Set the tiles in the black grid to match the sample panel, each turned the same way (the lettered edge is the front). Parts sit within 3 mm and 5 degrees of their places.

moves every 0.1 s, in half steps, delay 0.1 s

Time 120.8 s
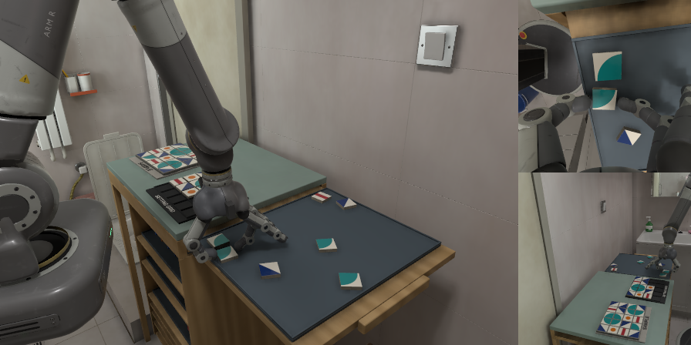C524 R477622422503600501589497545042t500466658i530624657m500531661r470625657e439465392

Rt500506500m500494500
hold
Rm500494500
Rt500504500m500494500
Rt500498499m500499499
R500500500t500499499i500497503m500497498r500497503
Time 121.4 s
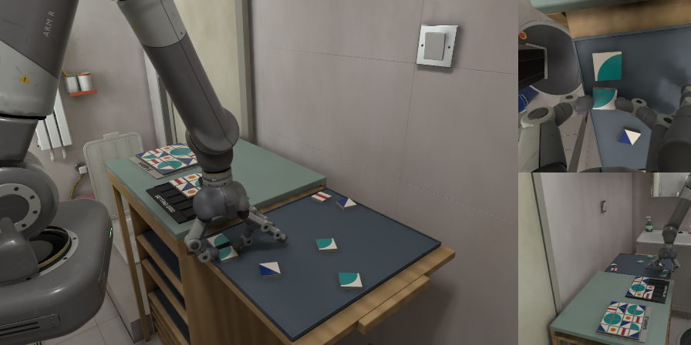C524 R477621422503600501589497545032t500471659i530624657m500526661r470625657e439465392

R500500500i500495505r500494505
R500496500t500502499i500493506m500497499
R500484502
R500468502500498500500i500498502r500495503
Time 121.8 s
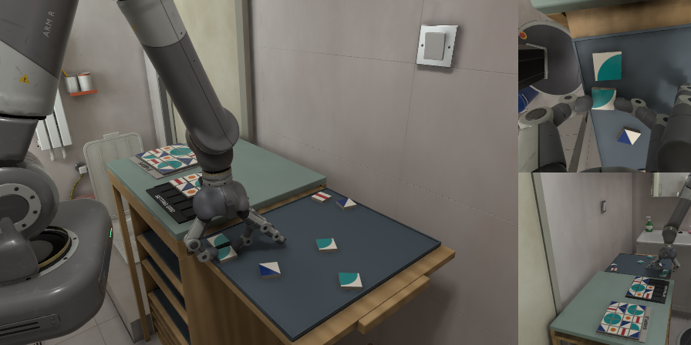C524 R477621423503600501589497545032t500470658i530619662m500525660r470619662e438464391

R496456507500490500500i500497502r500495504
R493454513500478500500
R491460520500468500500i500498501r500498502
R490468526500464502500i500498501
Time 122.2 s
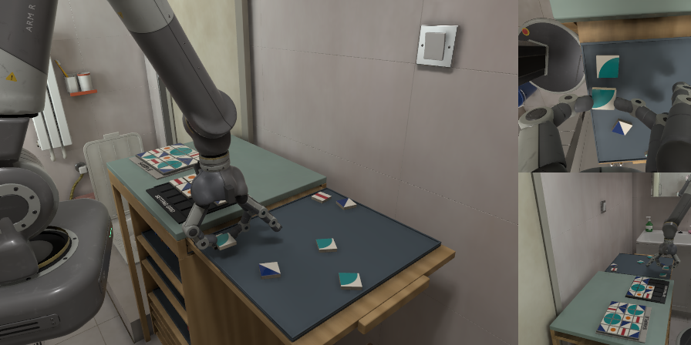C524 R476611425503600502583496556032t500470658i530615665m500525660r470614665e431461385

R487476528500464502500
R486482534500466500500
R483488537500466500500
R483494537500464500500
